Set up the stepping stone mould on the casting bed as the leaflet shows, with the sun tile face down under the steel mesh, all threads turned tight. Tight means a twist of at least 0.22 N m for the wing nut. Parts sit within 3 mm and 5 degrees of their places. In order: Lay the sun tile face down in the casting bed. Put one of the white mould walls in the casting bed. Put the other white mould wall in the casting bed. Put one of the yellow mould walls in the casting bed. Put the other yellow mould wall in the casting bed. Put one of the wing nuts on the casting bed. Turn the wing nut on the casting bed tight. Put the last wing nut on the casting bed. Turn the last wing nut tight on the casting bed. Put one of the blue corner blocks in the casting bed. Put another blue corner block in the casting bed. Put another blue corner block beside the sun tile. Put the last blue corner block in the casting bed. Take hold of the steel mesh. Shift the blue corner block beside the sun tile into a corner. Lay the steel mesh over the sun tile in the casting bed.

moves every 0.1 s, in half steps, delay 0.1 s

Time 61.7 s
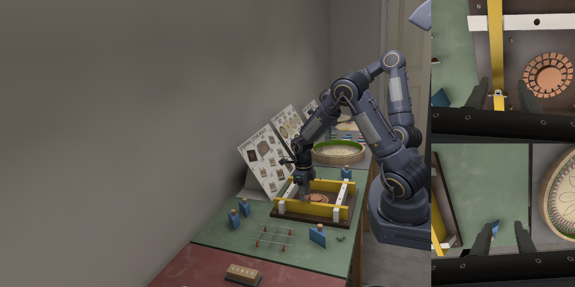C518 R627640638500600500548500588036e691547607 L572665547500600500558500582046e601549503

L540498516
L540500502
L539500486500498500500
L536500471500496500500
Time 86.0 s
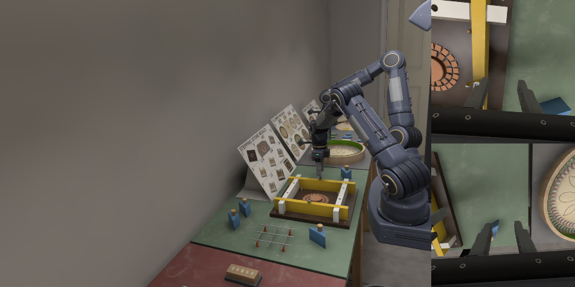C518 R627640638500600500548500588036e691547607 L604666599500600500548500587047e611562535

L519498485
L532498473500498500500
L531498464
L512500460499496498500
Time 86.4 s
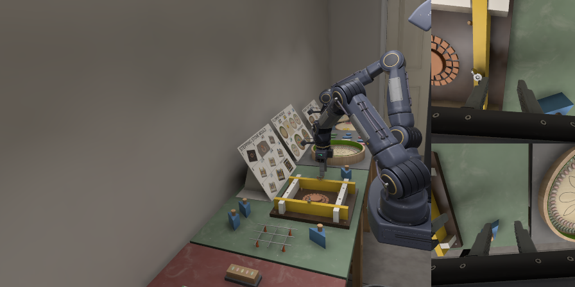C518 R627640638500600500548500588036e691547607 L609666595499600500548500588046e614560533

L486500466
L472500473499496498500
L462500490
L456500506
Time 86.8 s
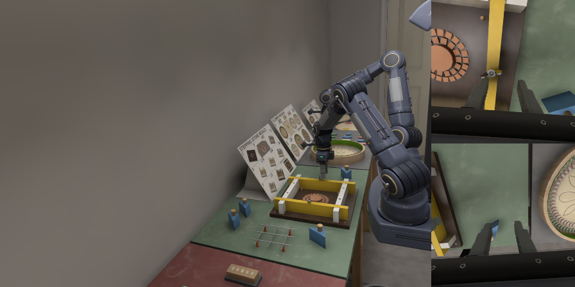C518 R627640638500600500548500588036e691547607 L605666591501600500546499589047e611558530

L461498524499498503500
L474498533
L500500532500498500500
L520498525
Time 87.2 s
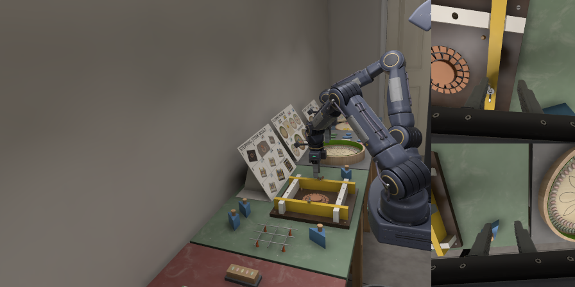C518 R627641638500600500548500588036e690547607 L599666596500600499545500589047e609561533

L535498515503498501500
L544498501
L542498480500496500500e512486492
L537498469e507484485
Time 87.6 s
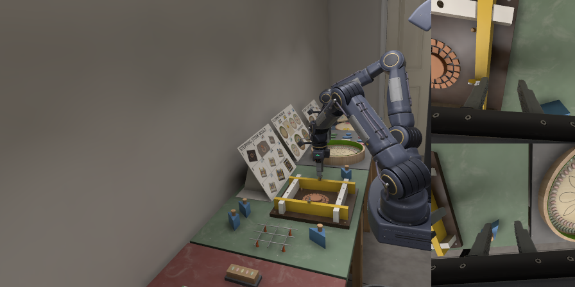C518 R627641638500600500548500588036e691547607 L605666598499600500544500590046e612562535

L517498461
L497500463500498500500
L476500473500496500500
L461500483
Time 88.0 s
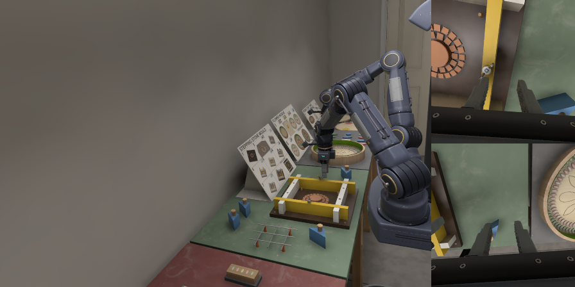C518 R627640638500600500548500588036e691547607 L607666592500600501542499591046e612558530

L454500500499496498500
L456498518
L471498532
L492500535499498503500
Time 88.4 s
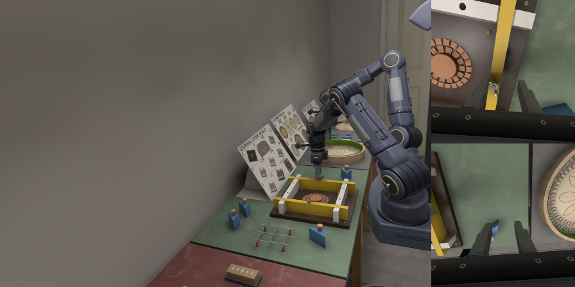C518 R627640638500600500548500588036e690547607 L599666594501600500540500592047e609560531

L515500526
L531498520503498501500
L542498505503498501500
L544498487
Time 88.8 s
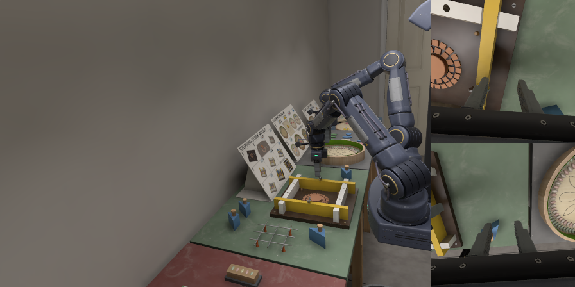C518 R627641638500600500548500588036e690547607 L602666599500600500539500592047e610563535

L537498472502498499500
L521498464501496497500
L499500464499496498500
L481500469
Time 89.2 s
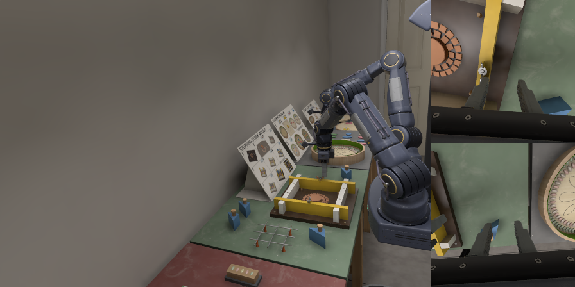C518 R627640638500600500548500588036e691547607 L608666594500600501537499593046e613559532

L466500479498496501500
L456498496500496500500
L459498514
L465498527500498500500
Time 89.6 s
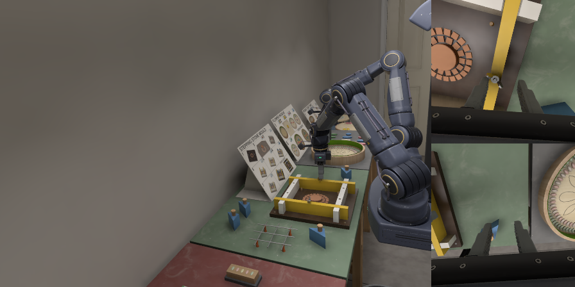C518 R627640638500600500548500588036e691547607 L601666592501600500535500594047e611559530

L484498519
L497498502
L511498473
L518498451501500502500
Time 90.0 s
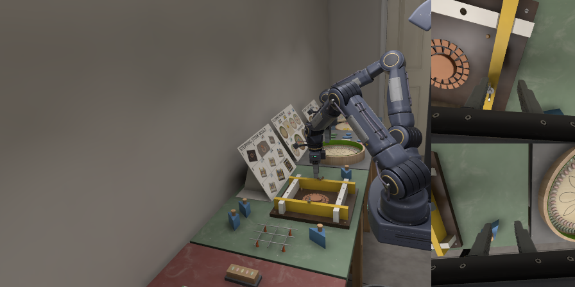C518 R627641638500600500548500588036e690547607 L598666595501600500534500594046e609561532

L513498462
hold
L501500497
hold
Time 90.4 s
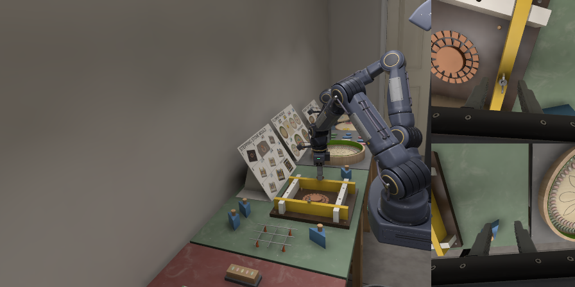C518 R627640638500600500548500588036e691547607 L601666589500600500534500594046e610558528

hold
L502500496500498500500
L501500497500496500460
L501500497500496500460
L501500497500498500460
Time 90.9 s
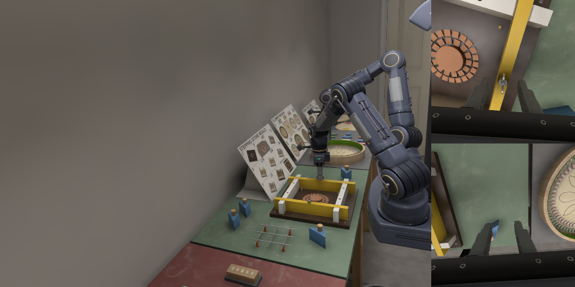C518 R627640638500600500548500588036e691547607 L601666589500600500532500595046e610558529

hold
hold
hold
hold
L501498497500500500464
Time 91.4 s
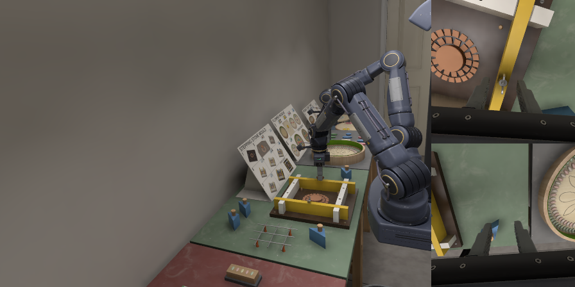C518 R627640638500600500548500588036e691547607 L601667589500600500532500595029e610558529

hold
hold
L501498497500506500500
L501498497500536500500
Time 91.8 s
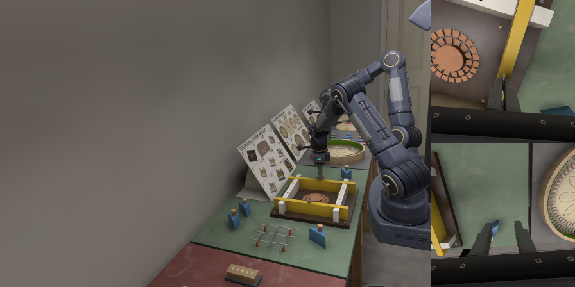C518 R627640638500600500548500588036e691547607 L601667589500600500533500595003e610558529

L501498497500570500500
L501498497500586500500
L501498497500588500500
L501498497502588499500
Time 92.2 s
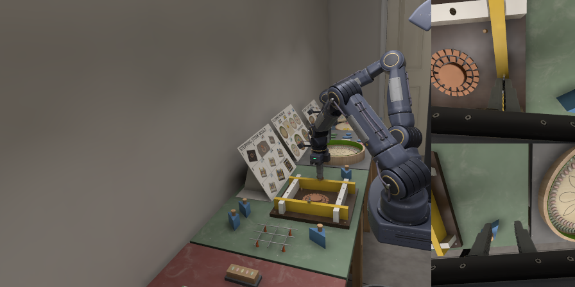C518 R627640638500600500548500588036e691547607 L601667589500600500574500567002e604559527

L501498497502588499500
L501498497500588500500
L501498497501586502500
L501498497501588502500
